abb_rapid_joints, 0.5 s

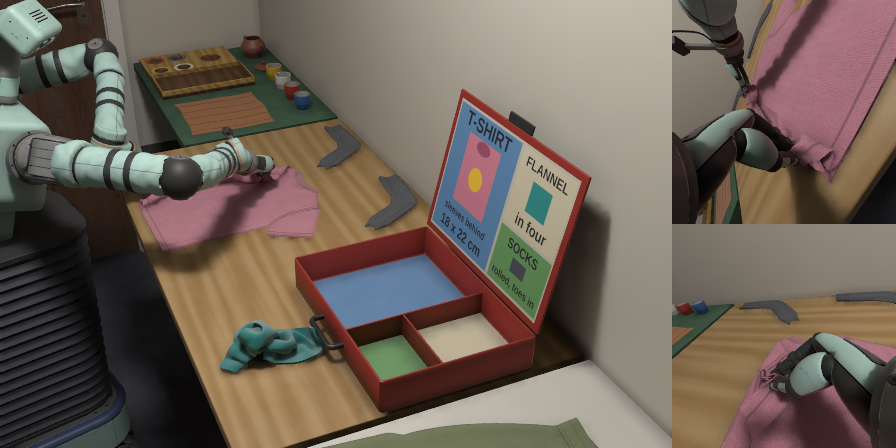R joints 80 79 -75 104 65 -28 117, 644 -213 827, 19 76 -62, 91 -37 -17, 0, tips 11 29 105, 18 40 105, 3 42 106. L joints 124 10 -92 107 -148 106 -117, 393 -124 811, 8 30 -95, -91 41 5, 0, tips 12 -30 105, 18 -42 106, 4 -43 106. Torso joints 121. Base. Camera -410 -2005 1882, 51 69 -51, 80 -60 -2
T_ROB_R: MoveAbsJ [80.0,79.2,-74.6,103.6,64.9,-27.5,116.5], vmax, fine, tool0;
T_ROB_R: g_MoveTo 0.0;
T_ROB_R: Set_thumb [10.9,29.4,104.9];
T_ROB_R: Set_index [17.9,40.2,104.9];
T_ROB_R: Set_middle [2.7,42.4,105.7];
T_ROB_L: MoveAbsJ [124.5,9.9,-92.2,106.6,-148.5,106.2,-116.8], vmax, fine, tool0;
T_ROB_L: g_MoveTo 0.0;
T_ROB_L: Set_thumb [12.2,-30.3,105.3];
T_ROB_L: Set_index [17.9,-42.4,105.6];
T_ROB_L: Set_middle [3.7,-42.8,106.3];
Set_torso [120.7];
Set_base [0.0,0.0,0.0];

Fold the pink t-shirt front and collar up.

T_ROB_R: MoveAbsJ [77.8,83.9,-80.7,100.5,73.5,-8.5,100.4], vmax, fine, tool0;
T_ROB_R: Set_thumb [18.9,70.5,80.0];
T_ROB_R: Set_index [14.3,15.3,89.2];
T_ROB_R: Set_middle [4.9,28.1,97.1];
T_ROB_L: MoveAbsJ [125.1,5.9,-92.1,101.8,-147.7,106.8,-118.9], vmax, fine, tool0;
T_ROB_L: Set_thumb [18.3,-71.6,79.5];
T_ROB_L: Set_index [14.3,-14.7,88.7];
T_ROB_L: Set_middle [4.5,-26.9,96.8];
